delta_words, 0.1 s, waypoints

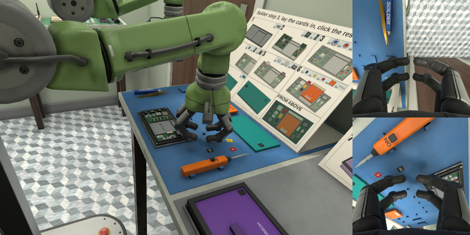R 80 327 452, 1 99 16, -100 0 8, 18, tips 19 -17 131, 18 17 130, -18 17 131, -18 -17 131. L -2 265 803, 1 100 0, -38 0 92, 6, tips 19 11 130, 18 -11 130, -18 -11 131, -18 11 130. Base. Camera 350, 3 53 85, 100 -6 0

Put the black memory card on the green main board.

R right 8 near 6 ccw 16t500500500i500501500m500500500r500500500 L down 1 away 1 close 1t500499500i500500500m500500500r500500500 B500500500
